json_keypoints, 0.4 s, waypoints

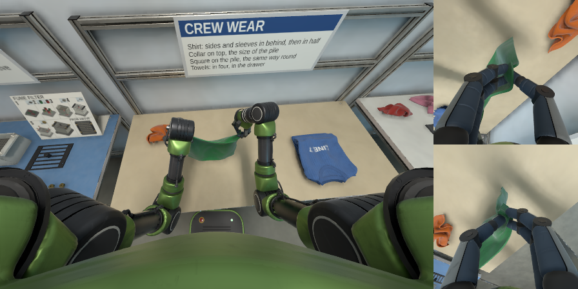R 517 -117 1092, 7 1 -100, -69 -72 -5, 0, tips 0 -8 145, 12 8 146, -12 7 146. L 471 144 1098, 14 -4 -99, 85 51 10, 0, tips 0 10 144, 12 -3 146, -12 -2 145. Base. Head 0 60. Camera 100 0 1703, 49 0 -87, 0 -100 0
{"right": {"points": [509.1, -118.1, 1211.6, 523.9, -109.4, 1092.4, 510.2, -123.9, 1091.3], "thumb": [0.0, -8.2, 144.8], "index": [11.5, 8.1, 146.1], "middle": [-11.5, 7.1, 146.1]}, "left": {"points": [453.7, 148.2, 1216.8, 479.2, 149.0, 1099.1, 462.1, 138.8, 1097.1], "thumb": [0.0, 10.1, 143.8], "index": [11.5, -2.8, 145.6], "middle": [-11.5, -1.8, 145.4]}, "base": [0.0, 0.0, 0.000], "head": [0.001, 1.051]}

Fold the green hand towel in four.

{"right": {"points": [495.0, -128.3, 1244.0, 515.3, -120.9, 1125.5, 499.3, -132.7, 1123.7], "thumb": [0.0, 24.1, 122.8], "index": [11.5, -18.5, 131.5], "middle": [-11.5, -19.2, 131.7]}, "left": {"points": [461.2, 150.5, 1242.9, 486.6, 153.3, 1125.2, 468.8, 144.5, 1122.8], "thumb": [0.0, -20.8, 123.3], "index": [11.5, 21.4, 130.7], "middle": [-11.5, 21.8, 130.8]}, "base": [-0.1, 0.2, 0.000]}
